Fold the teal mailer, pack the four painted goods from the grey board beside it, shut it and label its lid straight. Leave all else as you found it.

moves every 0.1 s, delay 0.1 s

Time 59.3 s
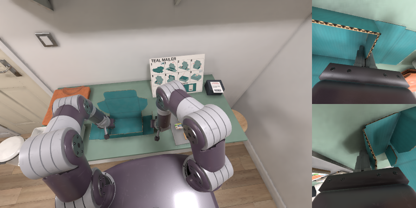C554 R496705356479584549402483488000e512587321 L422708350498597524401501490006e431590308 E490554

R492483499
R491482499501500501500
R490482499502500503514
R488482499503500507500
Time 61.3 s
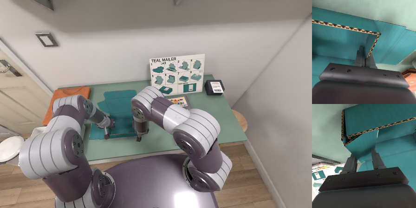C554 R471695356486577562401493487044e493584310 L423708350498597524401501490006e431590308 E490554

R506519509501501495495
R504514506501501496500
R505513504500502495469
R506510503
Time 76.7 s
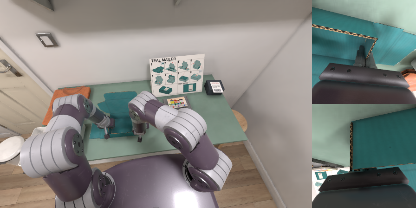C554 R475707359497580560401503490014e488594314 L422708350498597524401501488006e431590309 E490554

R502510502505500497509 L501501499500499501514
L501500499
hold
hold
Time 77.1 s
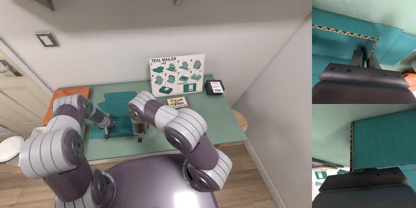C554 R475707358497580560401504490014e489594313 L422707350497597524401501487020e431589308 E490554

hold
hold
hold
L500500504499501500500
L499499508
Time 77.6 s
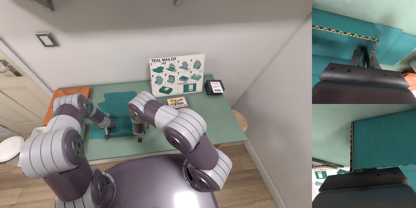C554 R475707358497580560401504490015e488594313 L422708349497597524401500487020e431589309 E490554

L499499511498501500500
L499499512498501500500
L499499511
L499499509499501500500
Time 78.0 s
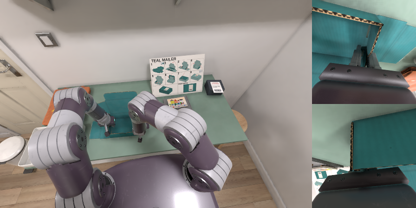C554 R475707358497580560401504490015e488594313 L422707353497598522401500489020e430587315 E490554

hold
hold
L500500501
L500500501500500500480
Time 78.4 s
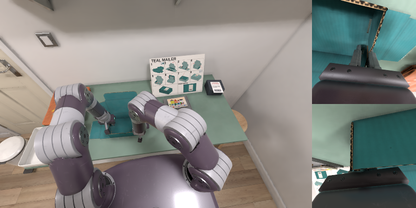C554 R475707358497580560401504490015e488594313 L422707356497598521401500490020e430587318 E490554

hold
hold
hold
hold
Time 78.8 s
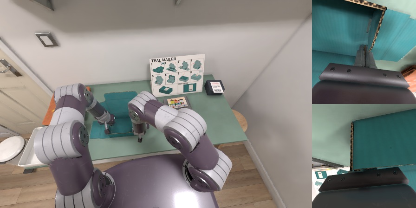C554 R475707358497580560401504490015e489594313 L422707356498598521401500489006e430587318 E490554

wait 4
L501501500
L501502500
L501503500
L501504500
L501506500
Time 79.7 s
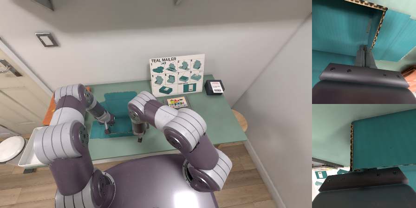C554 R475707359498580560401504490015e488594314 L421707356498598521401500489006e429587318 E490554

L501507500
L501508500
L501510500
L501511500
